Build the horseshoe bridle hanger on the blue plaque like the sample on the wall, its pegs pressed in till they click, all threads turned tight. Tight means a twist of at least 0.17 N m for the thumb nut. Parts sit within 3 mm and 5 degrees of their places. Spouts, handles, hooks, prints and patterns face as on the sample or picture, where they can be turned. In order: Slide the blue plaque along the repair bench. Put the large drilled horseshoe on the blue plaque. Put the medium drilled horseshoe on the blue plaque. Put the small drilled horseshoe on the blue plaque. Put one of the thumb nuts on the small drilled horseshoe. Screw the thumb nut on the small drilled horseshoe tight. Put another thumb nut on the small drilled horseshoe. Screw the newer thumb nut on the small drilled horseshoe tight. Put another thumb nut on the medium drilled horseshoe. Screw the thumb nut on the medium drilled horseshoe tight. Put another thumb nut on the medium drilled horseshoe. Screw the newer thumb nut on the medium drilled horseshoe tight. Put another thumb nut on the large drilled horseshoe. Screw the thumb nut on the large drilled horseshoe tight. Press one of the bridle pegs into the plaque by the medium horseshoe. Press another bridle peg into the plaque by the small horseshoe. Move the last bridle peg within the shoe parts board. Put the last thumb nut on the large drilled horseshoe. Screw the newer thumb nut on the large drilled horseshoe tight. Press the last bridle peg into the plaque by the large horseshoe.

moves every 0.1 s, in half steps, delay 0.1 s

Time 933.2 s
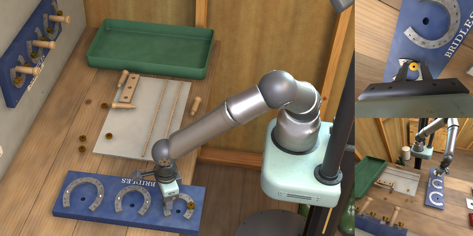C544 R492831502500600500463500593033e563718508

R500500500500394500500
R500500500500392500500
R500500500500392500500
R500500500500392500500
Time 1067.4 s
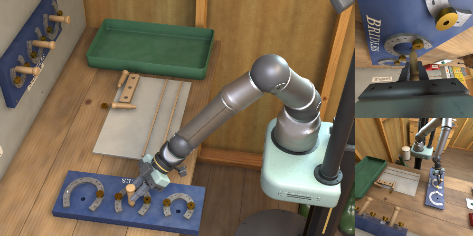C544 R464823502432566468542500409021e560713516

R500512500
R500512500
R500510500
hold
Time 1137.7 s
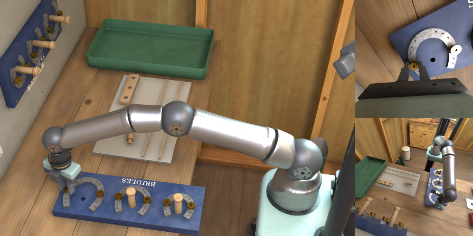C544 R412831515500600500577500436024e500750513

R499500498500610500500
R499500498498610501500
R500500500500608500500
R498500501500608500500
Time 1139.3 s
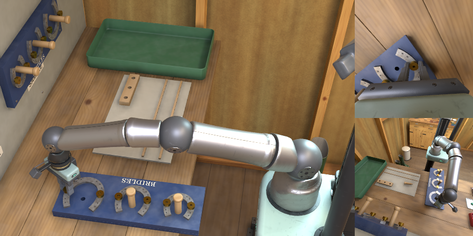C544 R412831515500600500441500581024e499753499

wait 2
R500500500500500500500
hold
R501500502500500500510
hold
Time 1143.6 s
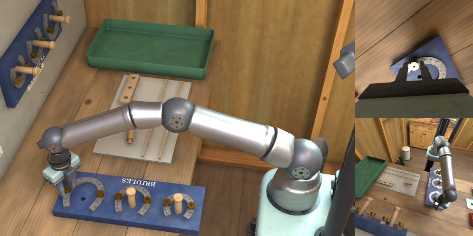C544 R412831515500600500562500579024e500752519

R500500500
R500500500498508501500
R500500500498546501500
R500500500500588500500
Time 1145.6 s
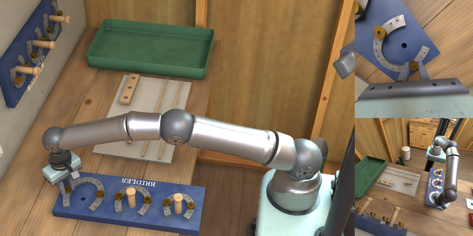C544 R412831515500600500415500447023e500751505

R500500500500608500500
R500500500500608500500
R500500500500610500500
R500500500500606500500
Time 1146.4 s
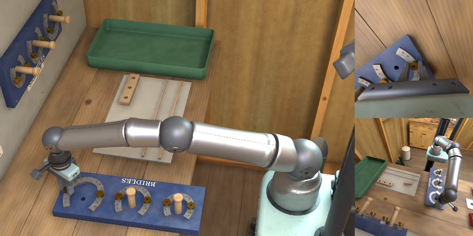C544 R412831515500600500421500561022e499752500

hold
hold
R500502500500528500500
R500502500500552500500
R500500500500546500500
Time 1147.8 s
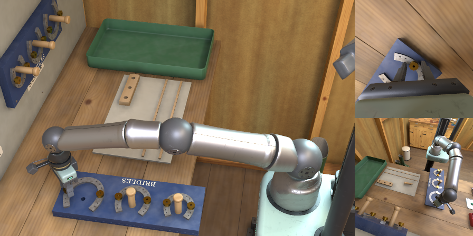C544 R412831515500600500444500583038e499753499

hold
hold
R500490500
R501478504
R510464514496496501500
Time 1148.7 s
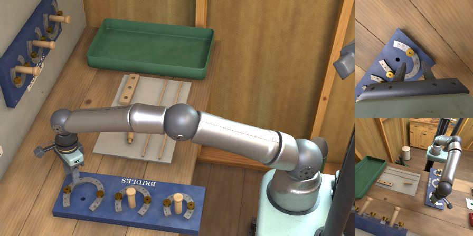C544 R419822526496599489435506576041e504740506

R551498578480478509504
R551500576478478510500
R549500576478478512500
R551498576481478513500
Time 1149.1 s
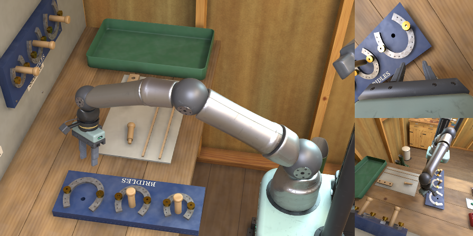C544 R430822543491596472423511562045e510732522

R551498576481478513500
R551498578479478514500
R551498578479480514500
R551498576481480515500
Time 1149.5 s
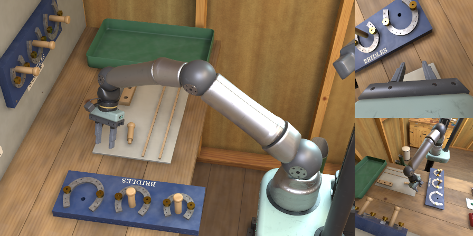C544 R442822560487589456412511547045e516732539

R551496576482480517500
R551496576480482518500
R548500572482482517500
R541510562486484516500
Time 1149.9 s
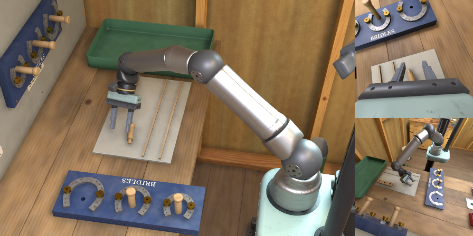C544 R453821577483580442405504532045e523737555

R531518548488488511500
R518524528493494506500
R506524509
R500514500
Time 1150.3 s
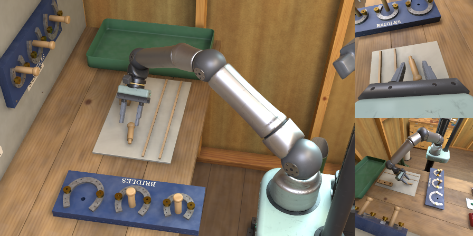C544 R457826584482575436404500527045e524743563

R500508500500500500500
hold
hold
R500500500
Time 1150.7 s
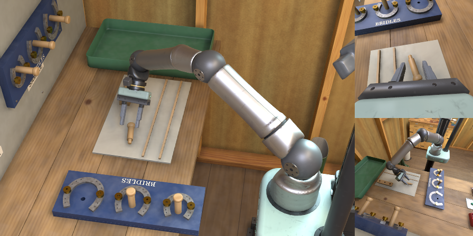C544 R457827584482575436404500527045e524744563

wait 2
R501512502
R501524502
R501534502
R500540500
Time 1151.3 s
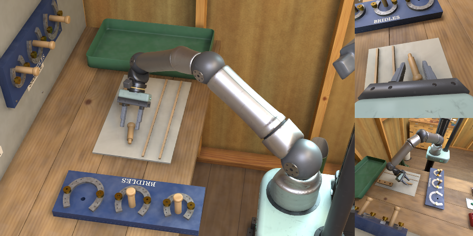C544 R457832584482575436404500527045e523746564

R500534500
R500520500
R500508500
hold
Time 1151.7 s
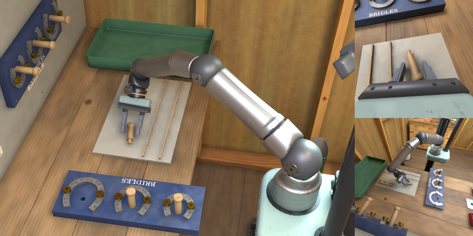C544 R457836584482575436404500527045e523749565

hold
R500500500500500500460
R500500500500500500460
R500500500500500500472
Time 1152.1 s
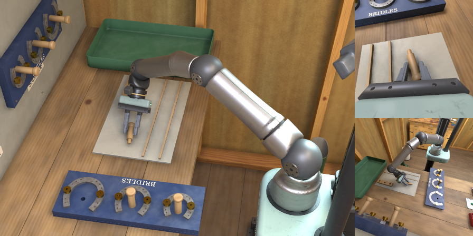C544 R457836584482575436404500527021e523749565

R500500500
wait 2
R500488500
R500474500
R500452500
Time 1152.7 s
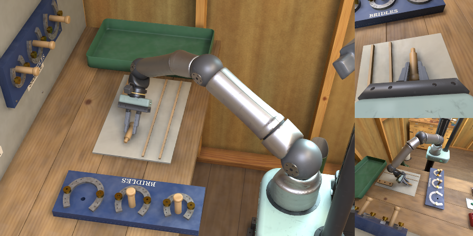C544 R457834584482575436404500527021e523747564

R499434498
R495430489504494507500
R490436478508486514500
R488458470509482520500
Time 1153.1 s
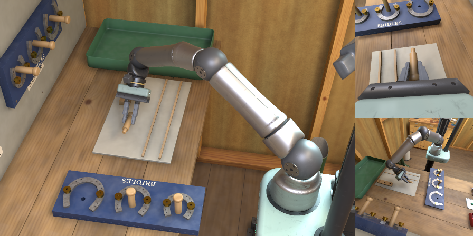C544 R456818581481576438402491520021e526738560

R485480465511480526500
R482494463513478526500
R482498463513478526500
R482500463513478526500
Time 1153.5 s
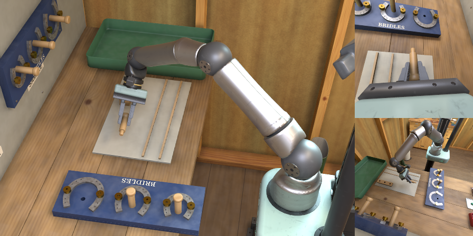C544 R452817573475577442404471502021e528730556

R484500463515478525500
R484500461515478525500
R484500463515478525500
R483500465514478523500
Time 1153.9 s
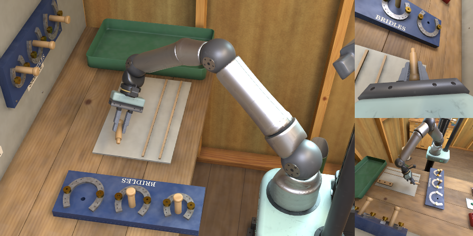C544 R449817565470578445412455484021e530725552

R482500463514478523500e503482481
R484500461515478525500e505482480
R484498463517478525500
R485498465516480523500
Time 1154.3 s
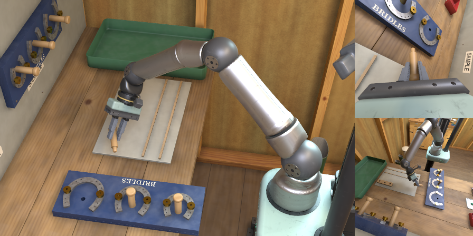C544 R445817557465578449426443464021e531721548

R484500463516478523500
R482500463516478523500
R482500463518478522500
R484500463518478522500
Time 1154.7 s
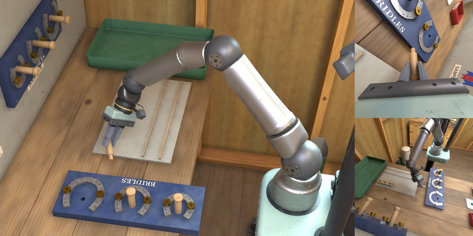C544 R441817549459578453445438444021e532718546

R484498463518478522500
R484498463520478522500
R484500463520478520500
R484500463520480520500
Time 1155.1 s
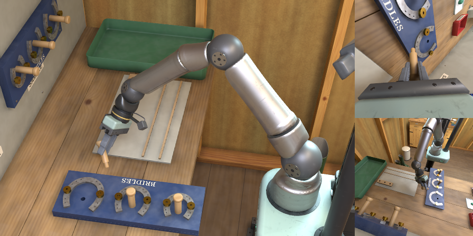C544 R438817540454578457466440427021e533716544

R482498463520480520500
R484498463520478520500
R482500463522478521500
R484500463522478521500
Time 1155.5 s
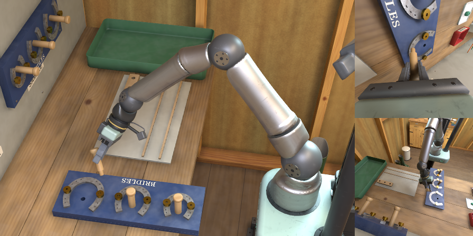C544 R434817532448576461489449415021e534715543

R484498463522478519500
R484500463521480517500
R482500463521480517500
R484498463523478519500
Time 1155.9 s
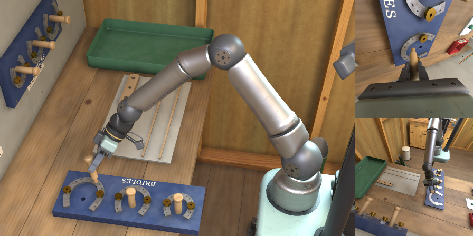C544 R430816523444575465510464407021e534715543

R484498463523478519500
R484500463523480519500
R482502463523480517500
R484502463523480517500
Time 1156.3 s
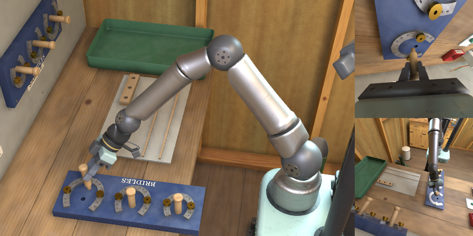C544 R427816515439573469529485406021e532717543

R485504465521482517500
R490510476516488512500
R495514487510492506500
R498510494
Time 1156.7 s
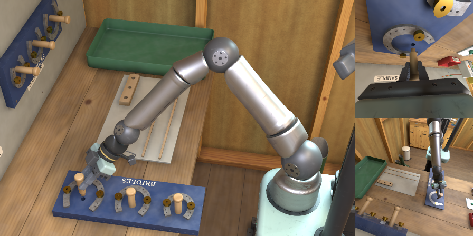C544 R424819509435570471540500408021e530720545

R500508500
hold
hold
R500500500
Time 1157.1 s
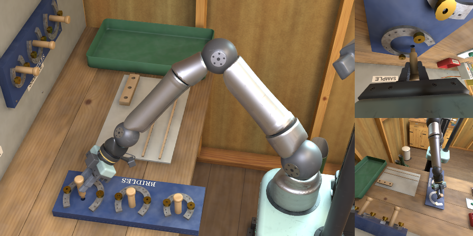C544 R424820509435570471540500408021e530721545

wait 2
R500506500501500502500
R498510501501500504500
R498510501
R500510500
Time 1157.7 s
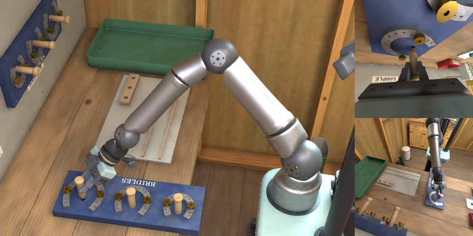C544 R424821509434570472540501408021e529723548

R501510498
R500510500
R500512500
R500512500
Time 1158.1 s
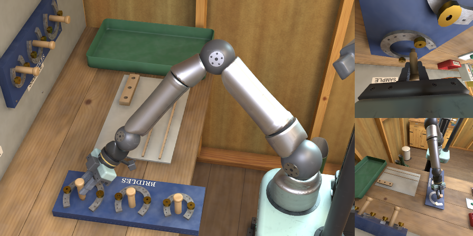C544 R424823509434569472540501408021e528725549

R500510500
hold
R500504500500500500500
hold
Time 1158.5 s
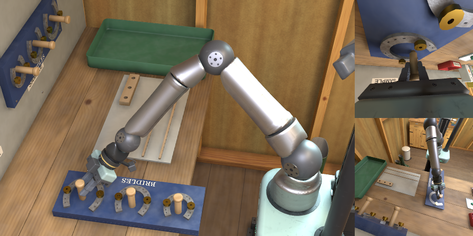C544 R424824509434569472540501408021e528726550

hold
R500508500
R500512500
R498514501
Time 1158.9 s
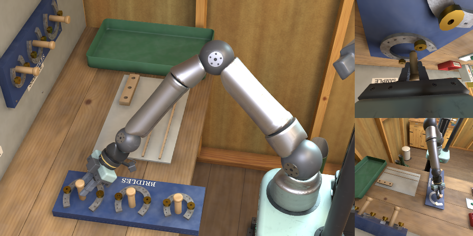C544 R424825509433569472540501408021e528726551

R498518501
R498520499
R496522499
R496524499
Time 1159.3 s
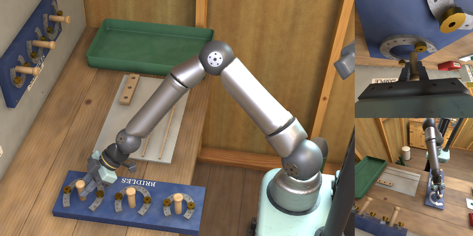C544 R424826509433569471540501408021e527728552

R496518499
R496520499
hold
hold
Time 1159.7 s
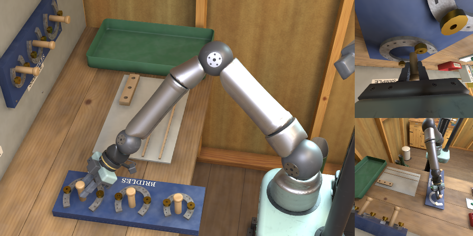C544 R424826509433569471540501408021e527728552

R498510501
R500502500
R500500500
hold
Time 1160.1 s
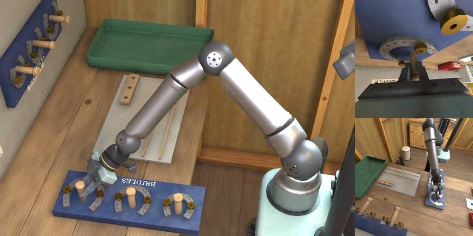C544 R424826509433569471540501408021e527728552

hold
R502500499500500500515
hold
hold
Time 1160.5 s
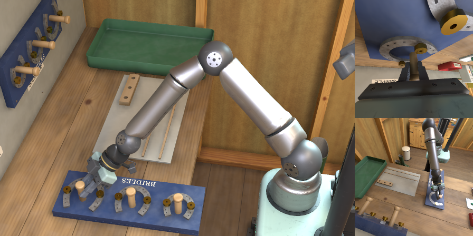C544 R424826509433569471540501408021e527728552

hold
hold
hold
hold
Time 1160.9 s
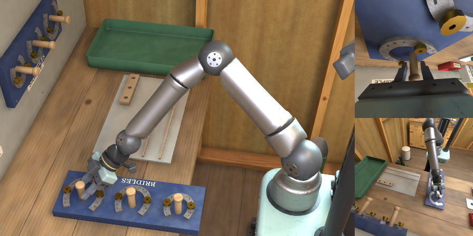C544 R424826509433569471540501408036e527728552

hold
R505492505
R514484507
R526472512
R533460516
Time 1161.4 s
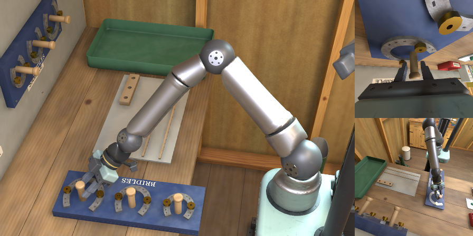C544 R426824510434569471540501408036e531724552

R537448515
R534440512
R528438511
R523442510
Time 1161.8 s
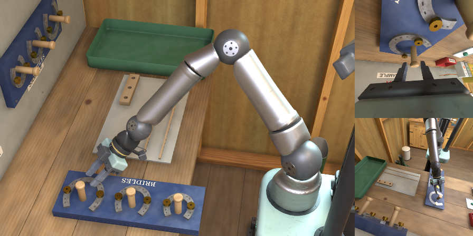C544 R434811513433569472540501408036e542713550

R517458508
R510474506
R502488501
hold
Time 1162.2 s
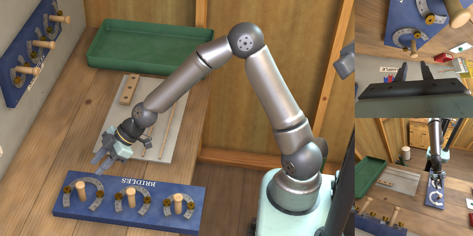C544 R437803515433569471540501408036e547708547

R500500500
hold
hold
hold
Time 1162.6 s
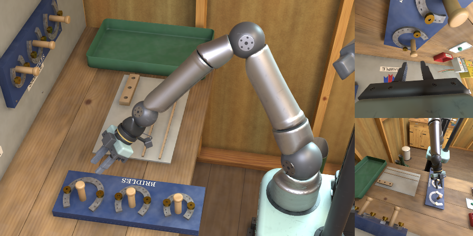C544 R437803515434569471540501408036e547708547

hold
hold
hold
hold
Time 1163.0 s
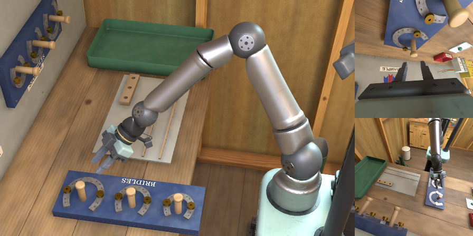C544 R437803515434569471540501408036e547708547

done
